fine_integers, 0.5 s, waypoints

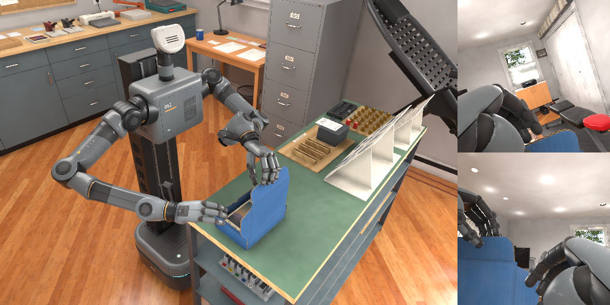R 593 -258 1030, 50 71 -50, 74 -4 68, 29, tips 17 24 124, 26 69 125, 6 69 125, -15 69 121. L 648 -130 1119, 46 -44 -77, -85 4 -53, 29, tips 17 -24 124, 26 -69 125, 6 -69 124, -15 -69 121. Base. Camera 1074 -770 1786, -53 61 -59, 75 67 1
59339,-25805,103030,-16104,-21513,-15587,2867,1702,2404,12393,2553,6909,12486,560,6933,12458,-1457,6919,12118,64790,-13039,111891,-18569,22154,-10319,2857,1739,-2408,12400,2552,-6912,12505,560,-6918,12424,-1455,-6904,12117,0,0,0

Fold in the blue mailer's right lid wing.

59748,-27287,101439,-15713,-21301,-15775,2876,1634,2342,12362,2582,6889,12483,560,6977,12420,-1475,6902,12138,66183,-14091,109722,-18566,22089,-10436,2869,1730,-2400,12398,2563,-6920,12508,560,-6904,12419,-1472,-6954,12083,25,3,-1
